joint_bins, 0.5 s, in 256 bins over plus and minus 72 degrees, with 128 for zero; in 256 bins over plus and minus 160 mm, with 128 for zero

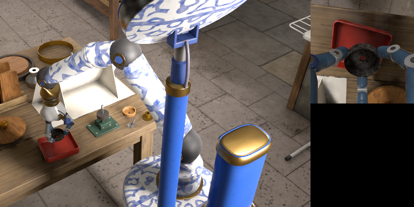R joints -23 34 11 93 -8 55 -32, 482 255 901, -1 -1 -100, 35 93 -2, 50, tips 0 -32 146, 29 17 146, -30 17 146. Torso joints 497. Base. Camera -637 643 1968, 63 -47 -62, -57 -82 4

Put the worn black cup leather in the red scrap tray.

127 143 126 127 125 113 129 64 128 128 128 128 128 128 128 128 128 128 128 128 128
